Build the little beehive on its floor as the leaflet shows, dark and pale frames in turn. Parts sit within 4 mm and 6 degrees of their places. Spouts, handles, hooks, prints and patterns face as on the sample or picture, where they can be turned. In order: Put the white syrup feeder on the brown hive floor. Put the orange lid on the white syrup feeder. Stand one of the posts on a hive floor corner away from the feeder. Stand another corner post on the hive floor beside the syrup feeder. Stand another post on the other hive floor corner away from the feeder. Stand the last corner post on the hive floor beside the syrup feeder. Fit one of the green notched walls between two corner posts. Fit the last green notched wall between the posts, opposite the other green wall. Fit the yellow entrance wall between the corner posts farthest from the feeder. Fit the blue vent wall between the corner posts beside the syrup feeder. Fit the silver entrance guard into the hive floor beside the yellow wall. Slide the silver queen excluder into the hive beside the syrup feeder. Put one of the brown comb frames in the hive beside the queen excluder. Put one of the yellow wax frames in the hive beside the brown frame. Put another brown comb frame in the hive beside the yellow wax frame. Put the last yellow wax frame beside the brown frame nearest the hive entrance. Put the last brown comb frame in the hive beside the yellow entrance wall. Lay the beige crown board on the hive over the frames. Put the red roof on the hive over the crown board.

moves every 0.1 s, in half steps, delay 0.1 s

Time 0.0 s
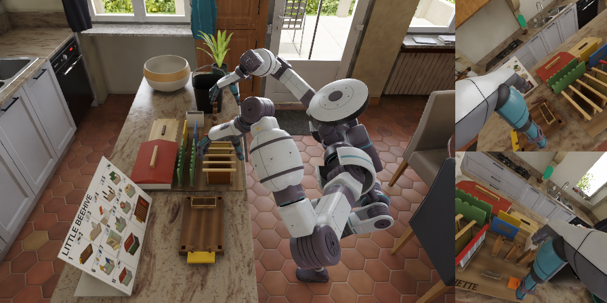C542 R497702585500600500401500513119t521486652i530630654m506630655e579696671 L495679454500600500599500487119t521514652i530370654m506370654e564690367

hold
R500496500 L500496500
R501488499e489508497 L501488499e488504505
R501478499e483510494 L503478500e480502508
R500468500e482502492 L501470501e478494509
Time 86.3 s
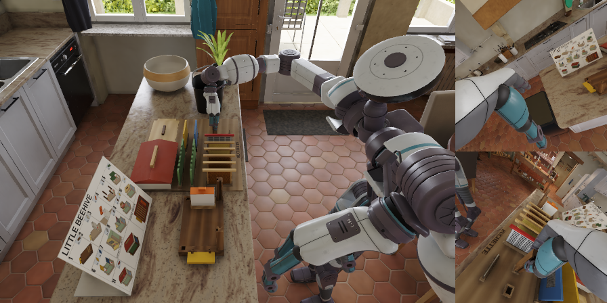C542 R484723561500600500501500400005t521540653i524577655m509554586e582666628 L536620314500600500599500513119t521514652i530370654m506370654e633650294

R499450499m500500496
R499428493
R498414486m500500496
R495404474500504500500e487478495
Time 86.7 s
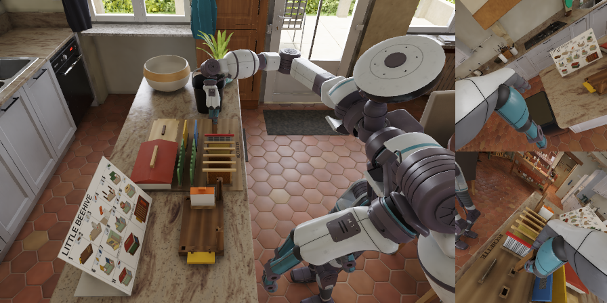C542 R484711560500600500501500400005t521540653i523577655m509554581e582665628 L536620314500600500599500513119t521514652i530370654m506370654e633650294

R494412464500508500500m500501498
R492420450500514500500
R490432439500520500500
R488442422500524500500
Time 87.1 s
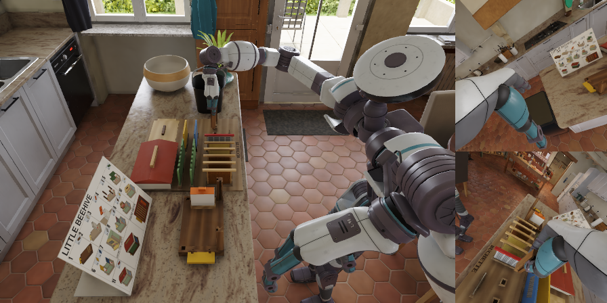C542 R483693552500600500494500400006t521540653i523577655m509555579e578661626 L536620314500600500599500513119t521514652i530370654m506370654e633650294

R485454410500528500500
R484470397500530500500
R483482390499532501500e461488479
R482492386499532501500
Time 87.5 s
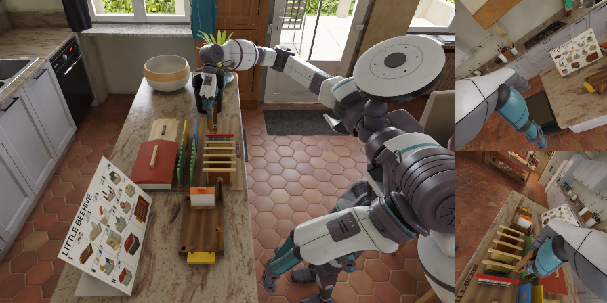C542 R480685533501600501474501403006t521540653i523577655m509555579e571660623 L536620314500600500599500513119t521514652i530370654m506370654e633650294

R482496386499532501500
R483502385499532501500
R483502385500532503500e441490459
R482502383500532503500e438484454
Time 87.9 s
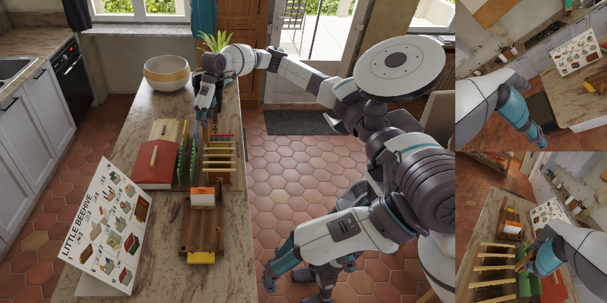C542 R476684507501600500450501413006t521540653i523577655m509555579e557657614 L536620314500600500599500513119t521514652i530370654m506370654e633650294

R482502383500532503500e434482446
R482500383498532504500e432480438
R482504383499532501500
R481502385499532501500
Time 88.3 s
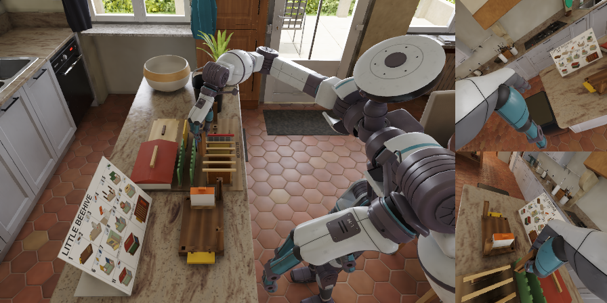C542 R473684486500600500434500425006t521540653i523577655m509555579e546654605 L536620314500600500599500513119t521514652i530370654m506370654e633649294

R481502385500532503500
R481502385500532503500e429478408
R482502383500532503500e432474400
R482502383500532503500e434474390
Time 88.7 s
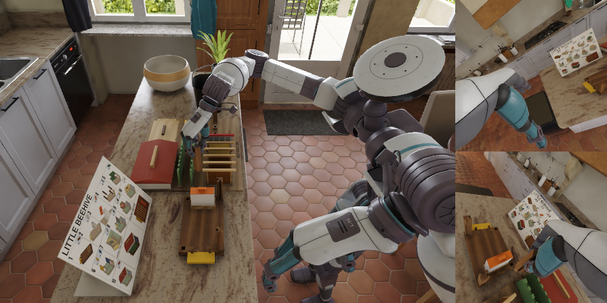C542 R469684463500600500419500441006t521540653i523577655m509555579e532651587 L536620314500600500599500513119t521514652i530370654m506370654e633650294

R482500383500532503500e438480386
R481504385501534501500e443480379
R481502385501534501500e449478371
R482504383501532501500e456480367
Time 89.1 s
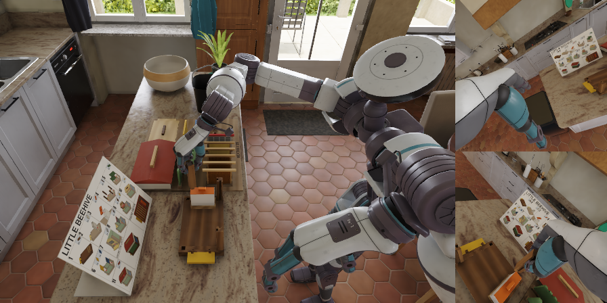C542 R465684439500600500408500462006t521540653i523577655m509555579e519646564 L536620314500600500599500513119t521514652i530370654m506370654e633650294

R483514385501532501500e463488365
R482526389503532503500e471494366
R483536396501530504500e478502370
R485550410500526503500e485514389
